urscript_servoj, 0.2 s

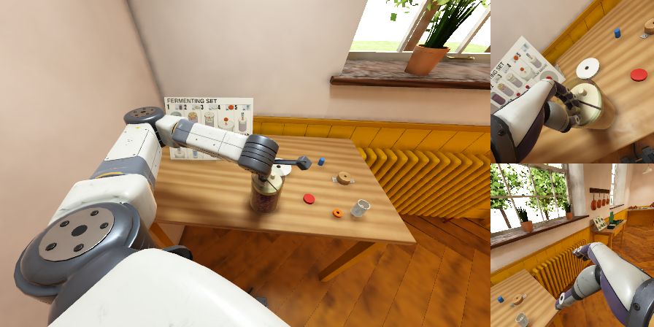R joints 13 55 36 139 -121 86 -107, 454 -360 382, 63 47 -62, 74 -60 30, 96, tips 15 -12 123, 21 106 124, 4 106 125, -13 107 122, -28 104 102. L joints 82 54 -83 138 51 -105 105, 440 207 156, -1 -1 -100, -89 -46 1, 16, tips 15 -29 124, 24 -61 126, 6 -59 125, -10 -43 56, -22 -42 51. Torso joints 662. Base. Head 36 44. Camera 117 48 578, 58 42 -70, 58 -81 0
servoj([0.2356, 0.9557, 0.6251, 2.4267, -2.1168, 1.5065, -1.8648]) # right
rq_move(0) # right
set_thumb([0.015, -0.012, 0.123]) # right
set_index([0.021, 0.106, 0.124]) # right
set_middle([0.004, 0.106, 0.125]) # right
set_ring([-0.013, 0.107, 0.122]) # right
set_little([-0.028, 0.104, 0.102]) # right
servoj([1.4256, 0.9466, -1.4572, 2.4025, 0.8971, -1.8244, 1.8351]) # left
rq_move(213) # left
set_thumb([0.015, -0.029, 0.124]) # left
set_index([0.024, -0.061, 0.126]) # left
set_middle([0.006, -0.059, 0.125]) # left
set_ring([-0.010, -0.043, 0.056]) # left
set_little([-0.022, -0.042, 0.051]) # left
set_torso([0.662])
set_base([0.000, 0.000, 0.0000])
set_head([0.6208, 0.7697])

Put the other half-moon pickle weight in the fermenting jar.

servoj([1.4281, 0.9463, -1.4545, 2.4025, 0.9018, -1.8267, 1.8340]) # left
rq_move(210) # left
set_thumb([0.015, -0.030, 0.125]) # left
set_index([0.024, -0.062, 0.126]) # left
set_middle([0.006, -0.062, 0.125]) # left
set_ring([-0.010, -0.042, 0.058]) # left
set_little([-0.021, -0.041, 0.052]) # left
set_head([0.6185, 0.7688])
